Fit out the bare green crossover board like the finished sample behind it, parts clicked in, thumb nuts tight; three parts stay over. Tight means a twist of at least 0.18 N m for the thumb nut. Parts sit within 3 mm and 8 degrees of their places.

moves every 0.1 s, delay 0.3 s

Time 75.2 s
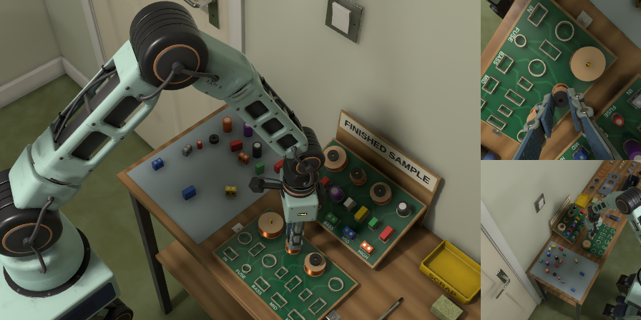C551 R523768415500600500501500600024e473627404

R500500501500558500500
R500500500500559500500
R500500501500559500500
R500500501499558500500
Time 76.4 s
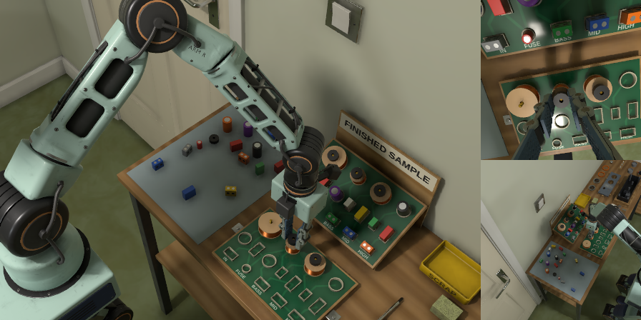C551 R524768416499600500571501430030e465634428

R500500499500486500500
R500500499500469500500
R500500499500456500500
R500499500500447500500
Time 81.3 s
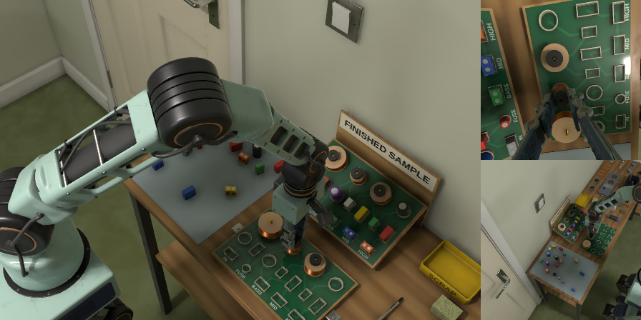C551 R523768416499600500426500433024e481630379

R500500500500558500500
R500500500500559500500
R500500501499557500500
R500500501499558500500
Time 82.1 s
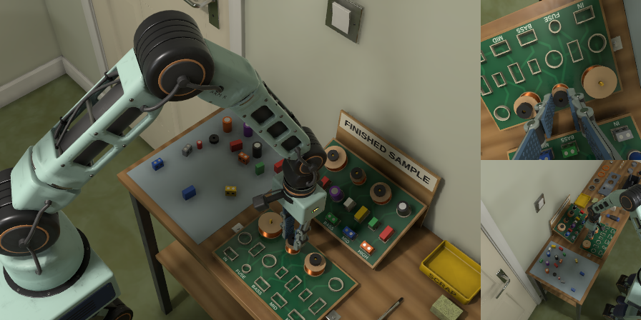C551 R523768415499600500449500586024e475627397

R500500501500558500500
R500500501500559500500
R500500501500557500500
R500500500500558500500e493504518
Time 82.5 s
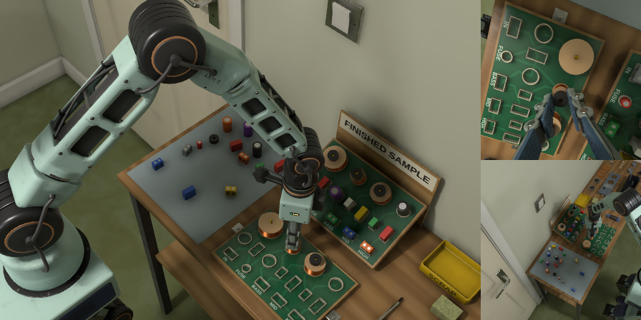C551 R523768415499600500534500594024e472627406

R500500501500558500500
R500500501500558500500
R500500501499557500500
R500500501500556501500
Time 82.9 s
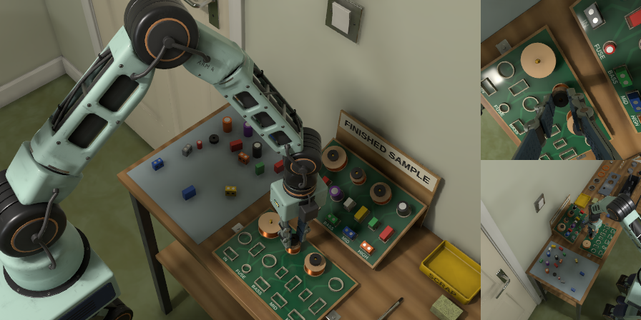C551 R523768415499600500595500533024e469629415

R500500501500549500500
R500500501500537500510
R500500501500521500509
hold
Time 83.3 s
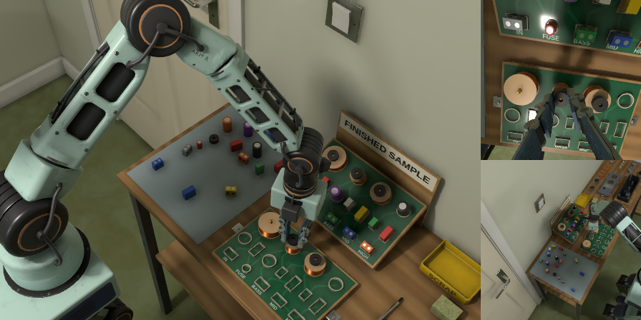C551 R524768415499600500587501450024e466632424

hold
hold
hold
R500500499500485500500
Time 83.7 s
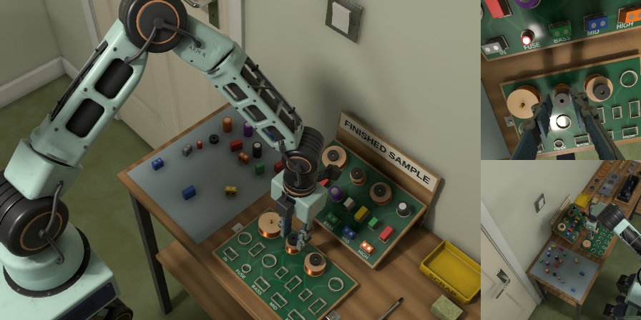C551 R524768416500600500571501429033e465634427

R500500499500469500500
R500500500500456500500
R500500500500447500500
R500500500500442500500
R500499500500442500500
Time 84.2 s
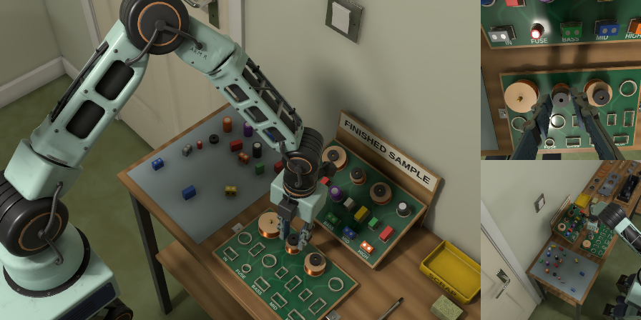C551 R524768415499600500585501447033e466633425

R500499500500441500500
R500500500500441500500
R500500500500441500500
R500500500500442500500
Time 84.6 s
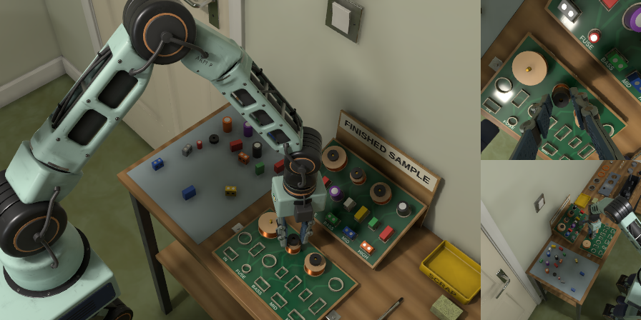C551 R523768415499600500596501527033e469630417

R500500500500442500500
R500500500500443500500
R500500500500442501500
R500500499500442501500
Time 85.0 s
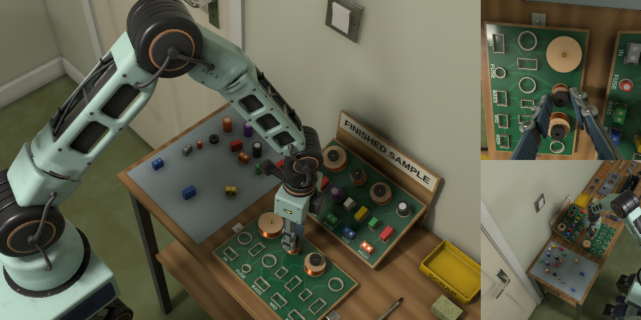C551 R523768416500600500538501593033e472627408

R500500499500442500500
R499500500501442500500
R500500500500442500500
R500500500500442500500
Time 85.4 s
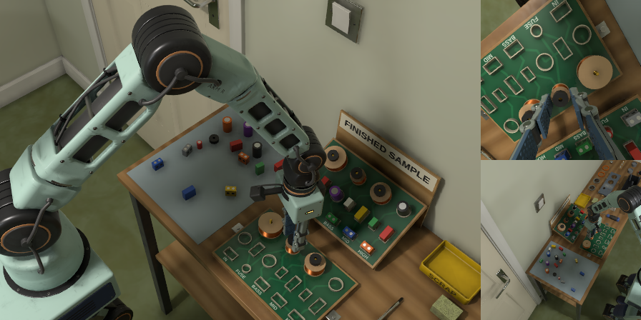C551 R523768415499600500453500589033e475627399

R500500500500442500500
R500500500500442500500
R500500500500441500500
R500500500500442500500
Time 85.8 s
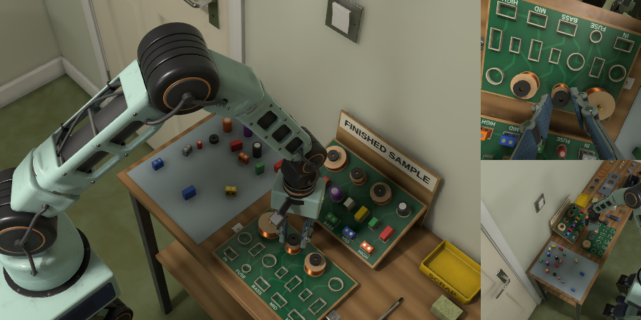C551 R523768416500600500402500520033e478627390

R500500500500442500500
R500500500500442501500e508510475
R500500500500441500500
R500501499500442500500
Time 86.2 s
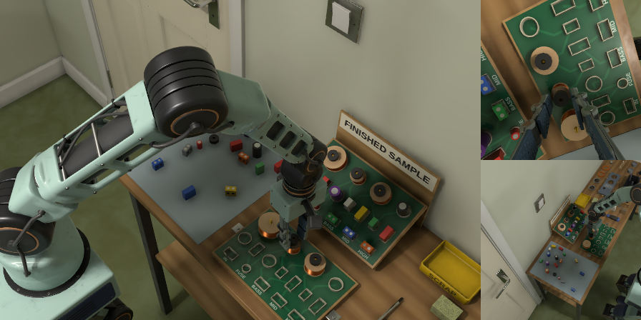C551 R523768416500600500423500437033e480629381

R500501500500443500500
R501500500500444500500
R500500500500452500500
R500500500500462500467
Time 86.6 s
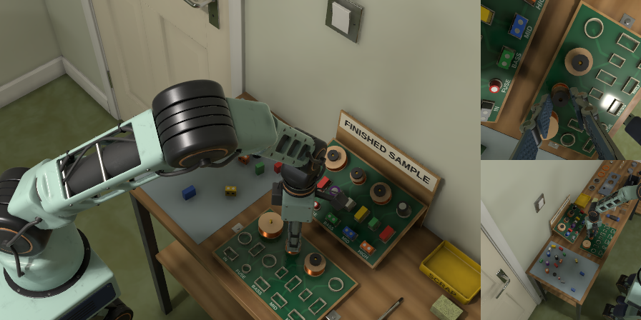C551 R523768416500600500500500400033e483634371

R499500501500479501500
R500500500
hold
hold
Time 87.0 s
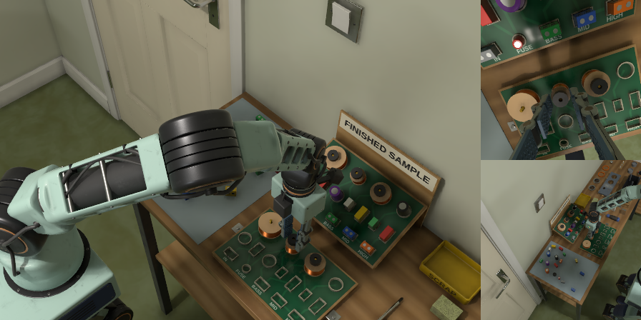C551 R523768416500600500567500425033e485638364

hold
hold
hold
R500501500500515500500
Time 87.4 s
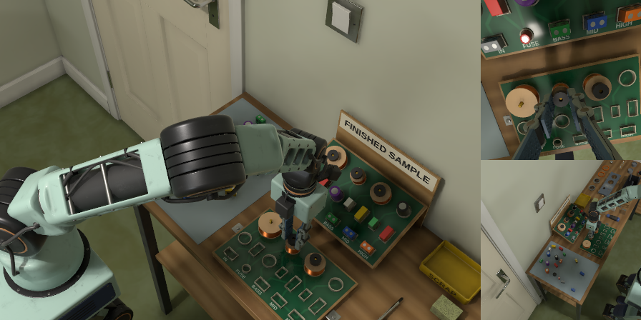C551 R523768416499600500571500430024e485638364

R500501500500531500500
R500501500500544500500
R500501500500554500500
R500501500500557500500
R500501500500559500500
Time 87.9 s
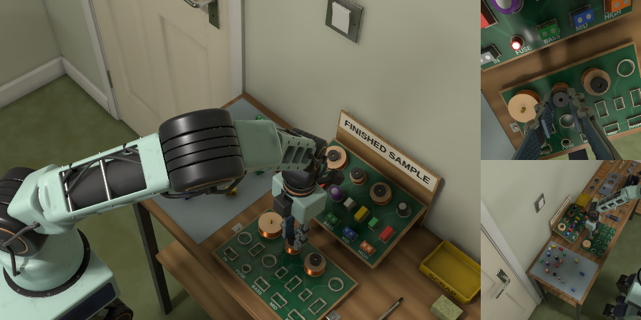C551 R523768416499600500554500416024e485637366

R500500500500558499500
R500500500500559499500
R500500500500557500500
R500500500500558500500
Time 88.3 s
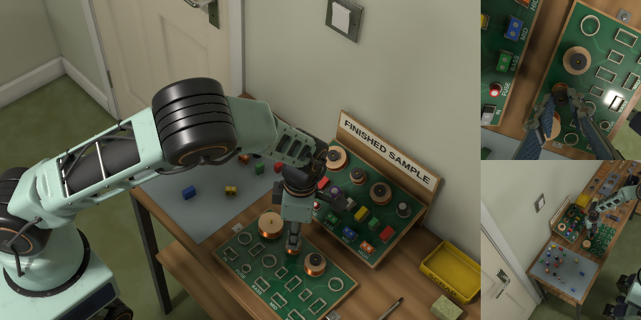C551 R523768416499600500473500404024e482632374

R500500500499558500500
R500500500499557500500
R500500500500559500500
R500500500500559500500
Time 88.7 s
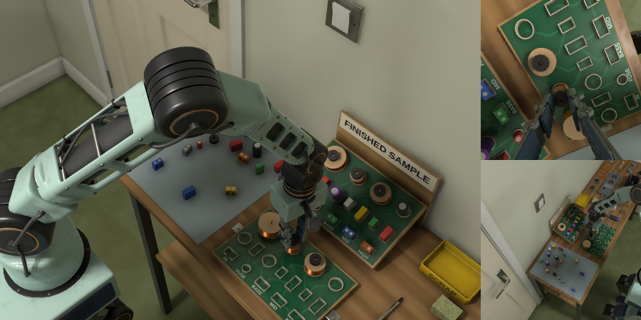C551 R523768416499600501408500461024e479629383

R500500500500558501500
R500500500500558501500
R500500500500558501500
R500500500500558500500
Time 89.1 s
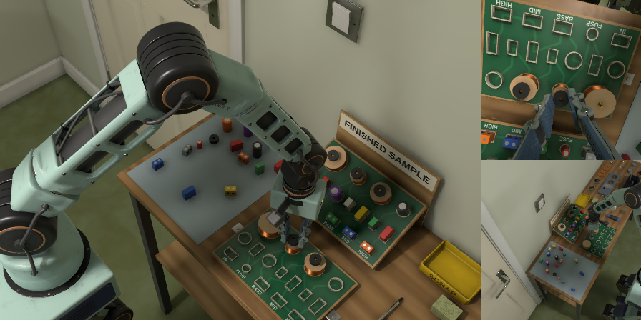C551 R523768415500600500411500546024e477627393

R500500500500558500500e494501518
R500500500500559500500
R500500500500559500500
R500500501500558500500
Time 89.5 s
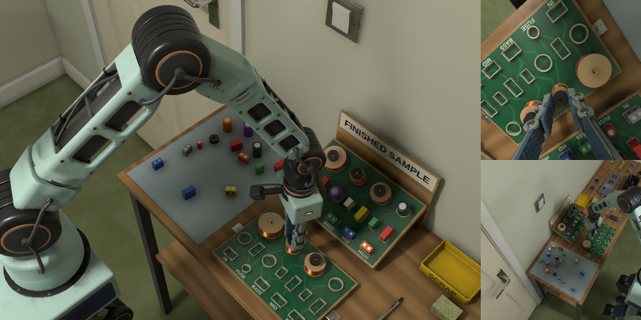C551 R523768415499600500479500598024e474627402

R500500501500557500500
R500500501499558500500
R500500501499559500500
R500500501500558500500
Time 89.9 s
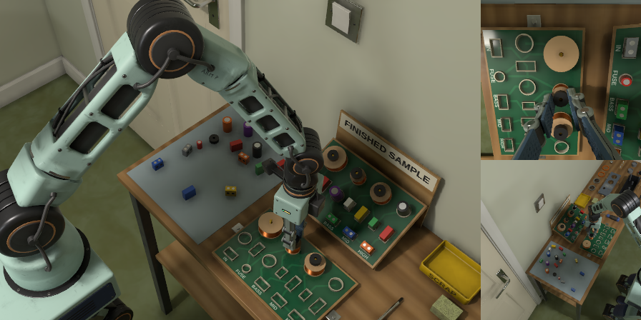C551 R523768415499600500563500578024e471628410

R500500501500557500500
R500500501500556500500
R500500501500548500500
R500500501500537500510
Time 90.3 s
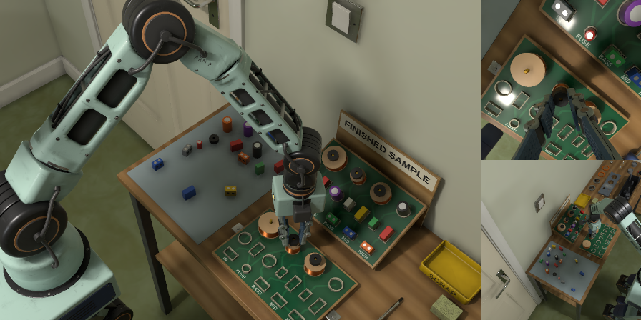C551 R523768415500600500600500500024e468630420

R500500501500521500509
hold
hold
hold
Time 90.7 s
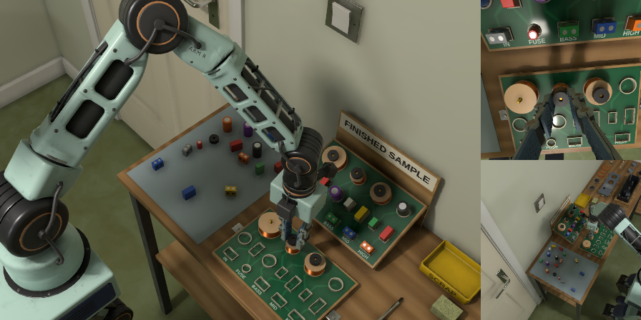C551 R524768415500600500575500434026e465634427

hold
R500500500500485500500
R500500500500469500500
R500500499500456500500
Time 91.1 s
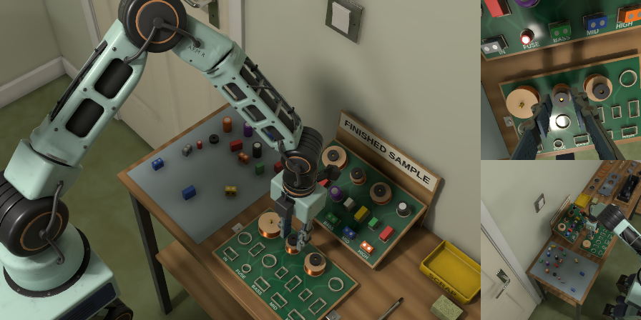C551 R524768416500600500571500429033e465634428

R500500499500447500500
R500500500500443500500
R500500500500442500500
R500500500500441500500
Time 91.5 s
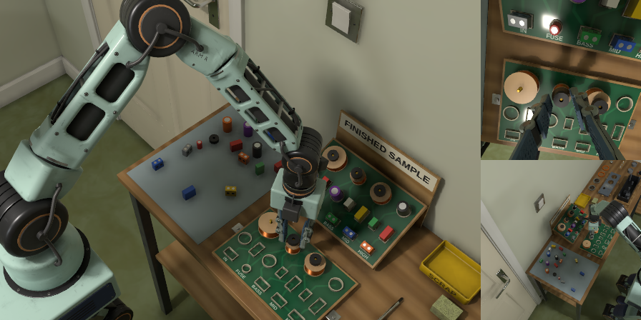C551 R523768415500600500597500474033e466632424

R500500500500442500500
R500500500500441500500
R500500500500443501500
R500499500500442500500
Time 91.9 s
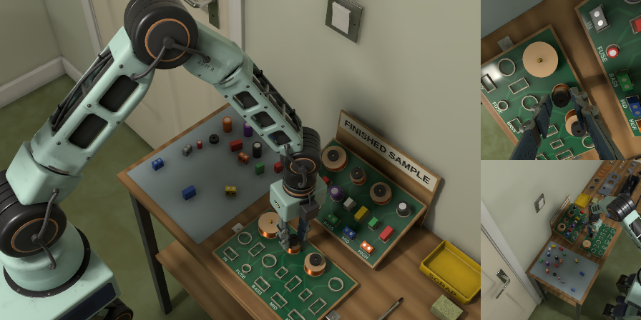C551 R523768416500600500581500558033e469629415

R500499500500442500500
R500500500500442500500
R500501500500442500500
R500500499500442500500
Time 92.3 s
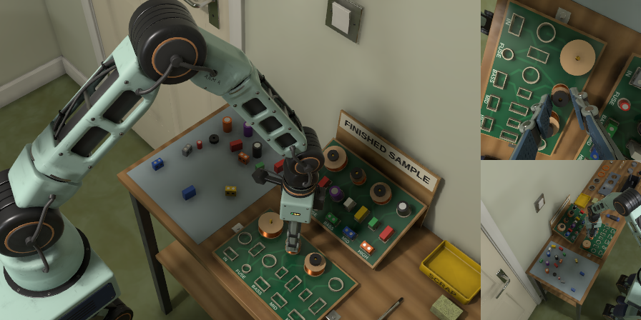C551 R523768416500600500507500600033e473627406

R500500499500441500500
R500500500500442501500
R500500500500442501500e509504476
R500500500500442500500
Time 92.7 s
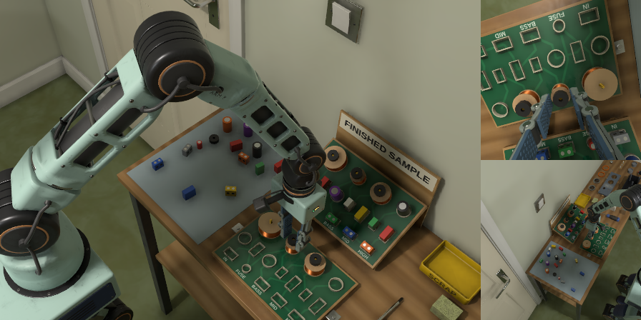C551 R523768415500600500427500568033e475627397

R500500500500443500500
R499500500500443500500
R500500500501442500500
R500501500501442500500
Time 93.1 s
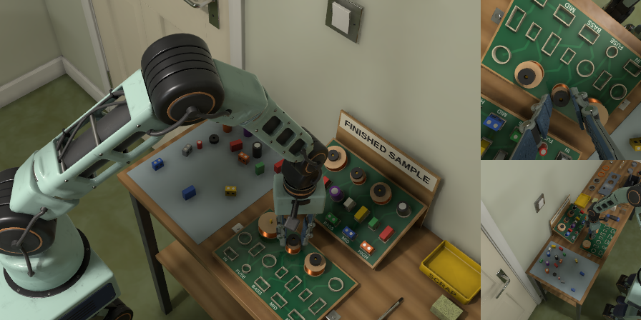C551 R523768415499600500401499487033e479628387

R501500500500441500500
R500500500500443500500
R500500500500442500500
R499501500500442500500
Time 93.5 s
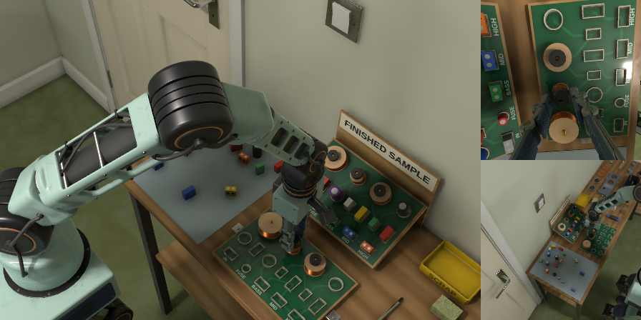C551 R523768416499600500447500415033e481631378

R500500500500444500500
R500500500500451500500
R500500500500463500467
R500501500500480500500
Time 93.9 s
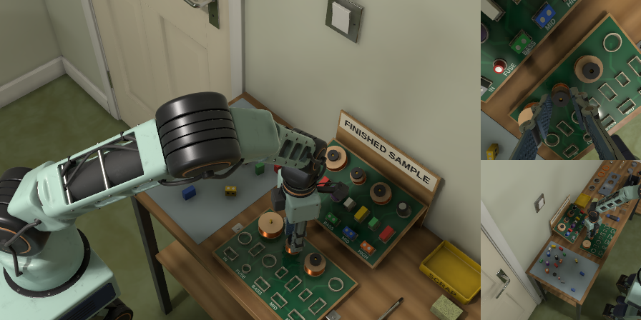C551 R523768416500600500533500405033e484635369

R500500500500494500500
hold
R500500500500500500500
hold
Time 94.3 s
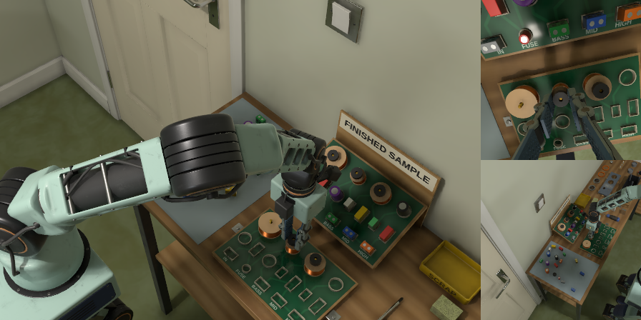C551 R523768416500600500571500429025e485638364

hold
hold
R500500500500514500500
R500500500500530500500e498496506
R500500500500543500500
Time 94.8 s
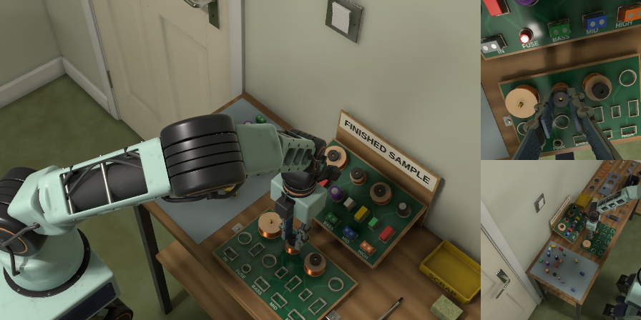C551 R523768416500600500571500430024e485638364

R500500500500552500500
R500500500500555500500
R500500500500557500500
R500500500500557500500
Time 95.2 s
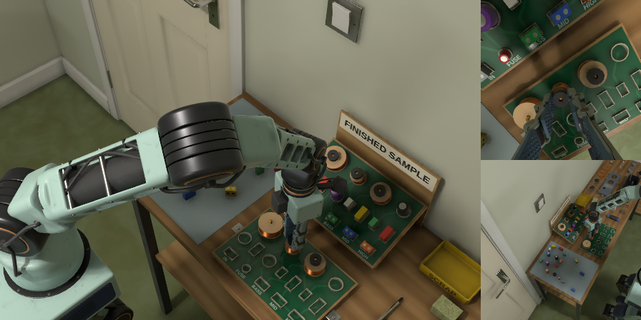C551 R523768416499600500529500404024e485636367

R500500500500557500500
R500500500500555500500
R500500500500555499500
R500500500500557499500
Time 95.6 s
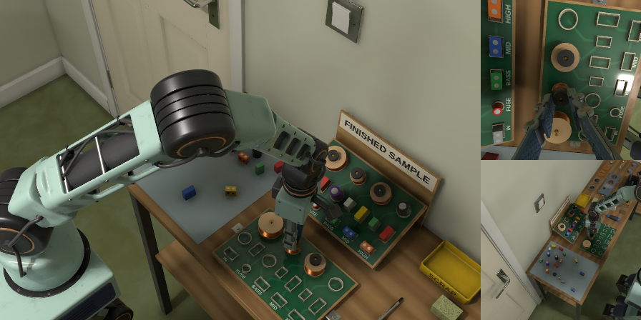C551 R523768416499600500446499416024e482632375

R500500500500556500500
R500500500499555500500
R500500500499555500500
R500500500500556500500
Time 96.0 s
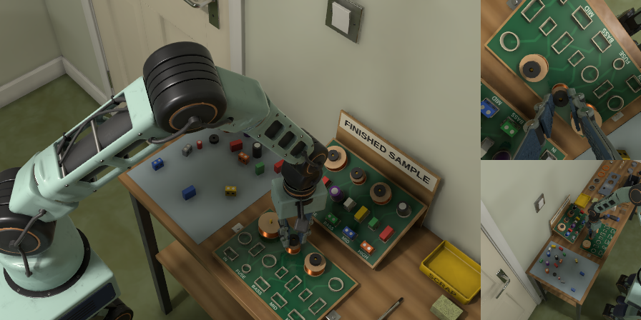C551 R523768416499600501401499486024e479629384

R500500500500557500500
R500500500500557500500
R500500500500557500500
R500500500500556501500
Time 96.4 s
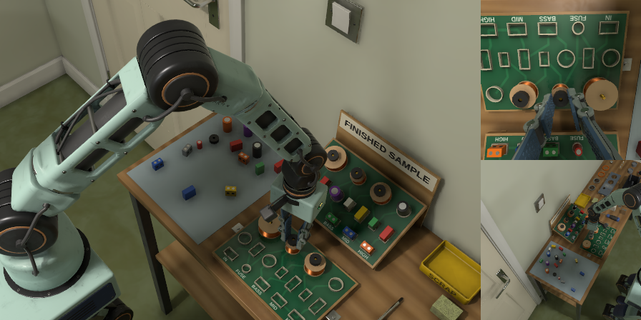C551 R523768415500600500423499564024e477627393

R500500501500556501500
R500500501500555500500
R500500501500555500500
R500500501500556500500
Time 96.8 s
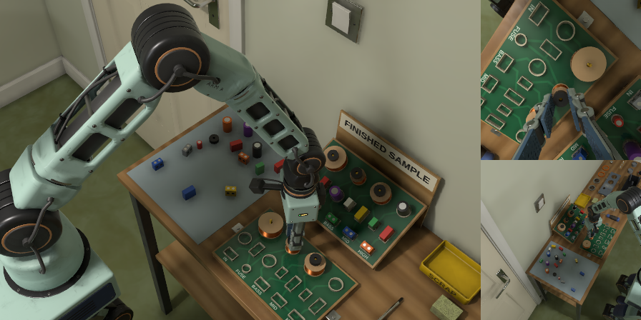C551 R523769415499600500499500600024e474627402

R500500501499557500500
R500500501499556500500
R500500501500555500500
R500500501500555500500
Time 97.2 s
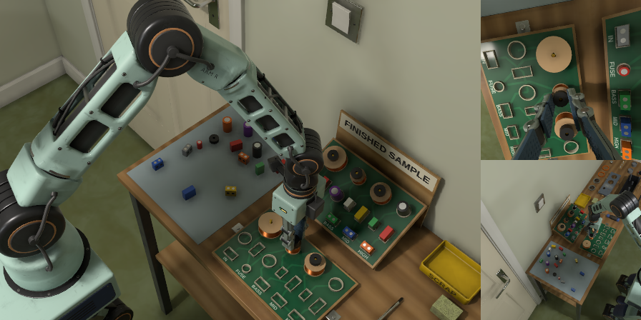C551 R523769415499600501575500566024e471628410

R500500501499554500500
R500500501499546500500
R500500501500537500500
R500500501500526500500
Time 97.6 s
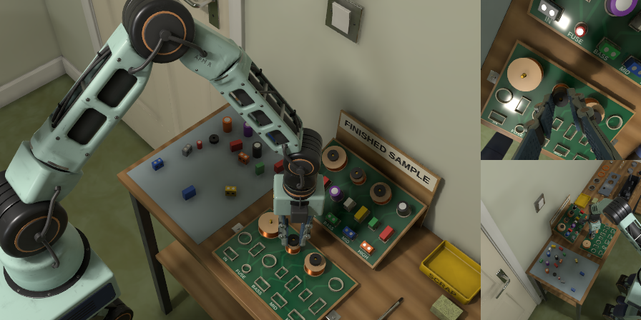C551 R523769415500600500599500488024e468631419

R500500501500519500500
R500500501500516500500
R500500501500516500500
R500500501500515500500
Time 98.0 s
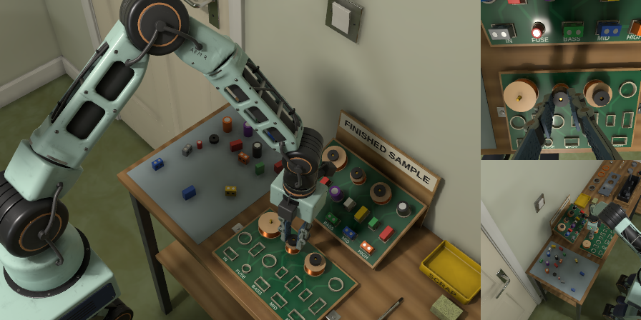C551 R524769415499600500580500440024e466633426

R500500501500515500500
R500500501500516500500
R500500501500516500500
R500500501500515500500
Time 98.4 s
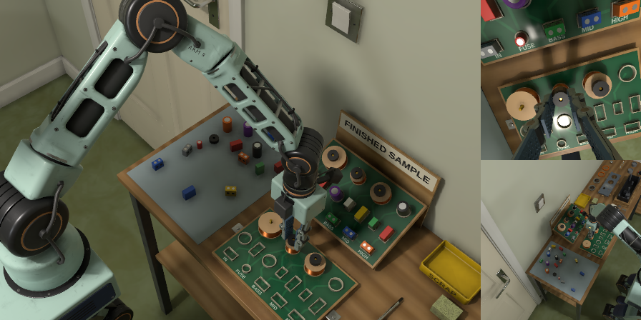C551 R524769415499600500564500423024e465635428

R500500501501515500500
R500500501501511500500
R500500501500507500500
R500500501500506500500
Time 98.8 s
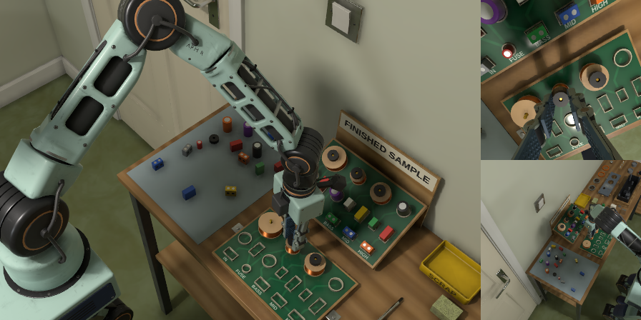C551 R524769415500600500543500410024e464636431

R500500501501506500500
R500500501500505500500
R500500500500498500500
hold
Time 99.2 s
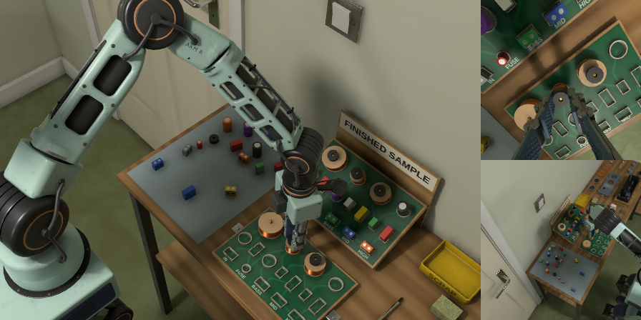C551 R524769415500600500532500405024e463637432

hold
hold
hold
R500500500500503500500
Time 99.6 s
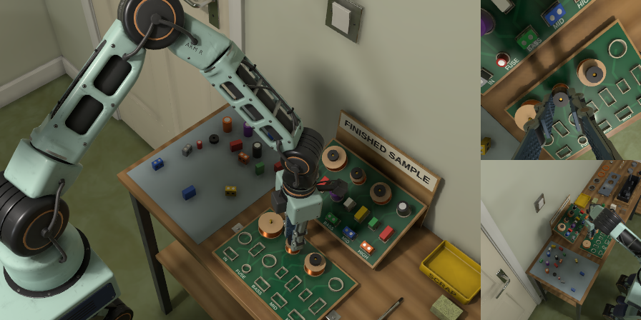C551 R524769415500600500532500405024e463637432

R500500500500507500500
hold
hold
R500500500500501500510
R500500500500501500508
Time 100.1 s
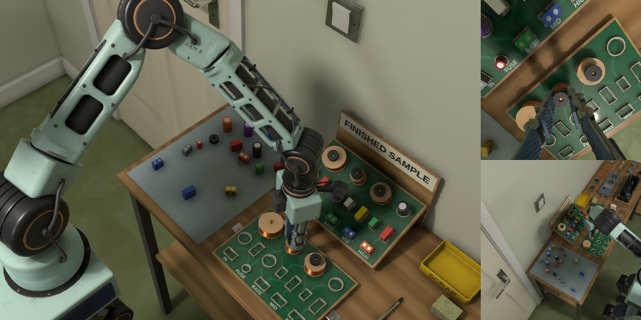C551 R524769415500600500527500404024e463637432

hold
hold
R500499500
R500493500
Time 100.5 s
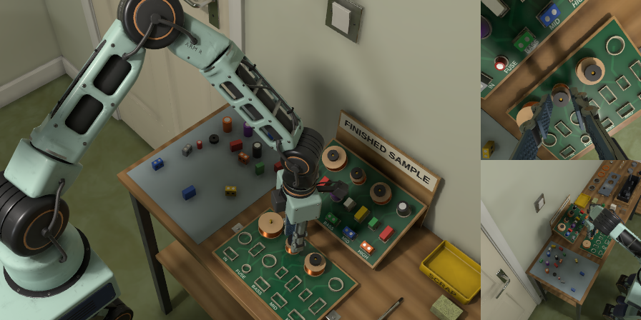C551 R524769415500600500526500403033e463637432

R499487501500499500500
R496487505500494500500
R494491510500487500507
R489496520500474500500
R483499529500463500500
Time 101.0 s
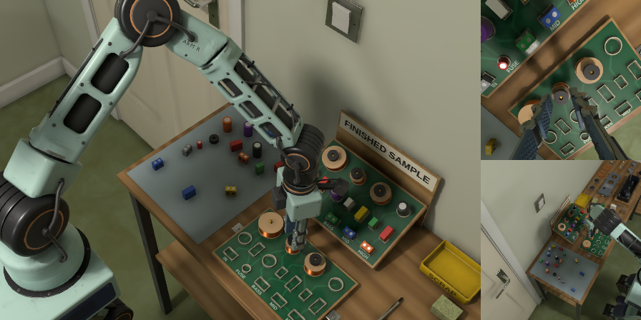C551 R523766415500600500527500404033e462635432

R480500534499457500500
R479500537499454500500
R479500537500454500500
R480500536500455501500
